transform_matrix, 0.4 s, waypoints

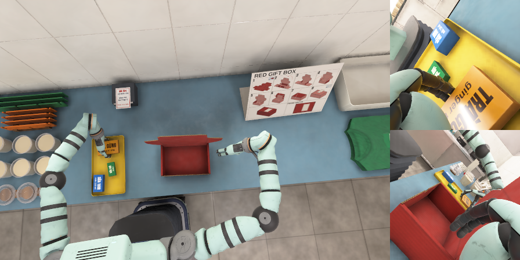R 445 -448 953, 1 26 -97, 1 97 26, 53, tips 13 6 104, 18 72 106, 3 72 106. L 560 145 819, 0 -14 -99, 100 1 0, 73, tips 13 2 105, 18 -82 106, 3 -83 105. Base. Camera 343 -296 1990, 21 -2 -98, -12 -99 0
right matrix: -1.000 0.005 0.005 0.445 0.006 0.966 0.260 -0.448 -0.003 0.260 -0.966 0.953; gripper: 0.053; thumb: 0.013 0.006 0.104; index: 0.018 0.072 0.106; middle: 0.003 0.072 0.106
left matrix: -0.005 1.000 0.002 0.560 0.990 0.006 -0.139 0.145 -0.139 0.001 -0.990 0.819; gripper: 0.073; thumb: 0.013 0.002 0.105; index: 0.018 -0.082 0.106; middle: 0.003 -0.083 0.105
base: 0.000 0.000 0.000

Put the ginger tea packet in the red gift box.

right matrix: -1.000 0.005 0.006 0.445 0.006 0.965 0.260 -0.448 -0.004 0.260 -0.965 0.953; gripper: 0.052; thumb: 0.013 0.007 0.104
left matrix: -0.005 1.000 0.002 0.561 0.990 0.006 -0.139 0.145 -0.139 0.002 -0.990 0.819; gripper: 0.054; thumb: 0.013 -0.003 0.105; index: 0.018 -0.079 0.105; middle: 0.003 -0.080 0.104
